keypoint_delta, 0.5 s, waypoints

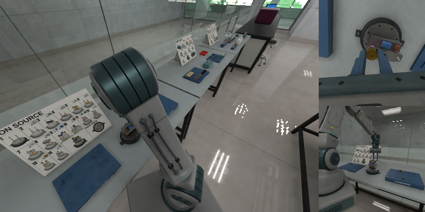R -173 557 439, 0 100 1, -34 1 -94, 23. Base. Camera 699, 0 71 70, 100 0 0

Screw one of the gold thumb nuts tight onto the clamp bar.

R501499500505500511494500489 B500500500
